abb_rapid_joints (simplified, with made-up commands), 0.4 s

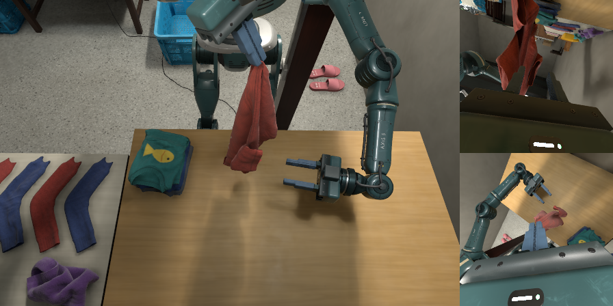R joints 118 20 -79 73 -63 88 -160, 483 7 533, 15 46 -87, 70 -67 -24, 2. L joints 71 26 -91 33 -8 92 -109, 561 122 218, -22 -97 -9, 98 -22 -1, 45. Torso joints 454. Base. Camera 817 -41 859, -43 2 -90, 0 100 2
T_ROB_R: MoveAbsJ [118.5,19.6,-78.7,73.3,-62.7,87.7,-160.1], v10, fine, tool0;
T_ROB_R: g_MoveTo 1.9;
T_ROB_L: MoveAbsJ [71.3,25.6,-90.9,33.3,-8.3,92.3,-109.0], v10, fine, tool0;
T_ROB_L: g_MoveTo 44.8;
Set_torso [454.0];
Set_base [0.0,0.0,0.0];

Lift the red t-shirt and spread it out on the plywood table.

T_ROB_R: MoveAbsJ [118.5,19.7,-78.7,73.4,-62.7,87.7,-160.1], v10, fine, tool0;
T_ROB_R: g_MoveTo 0.0;
Set_base [-0.1,-0.1,0.0];
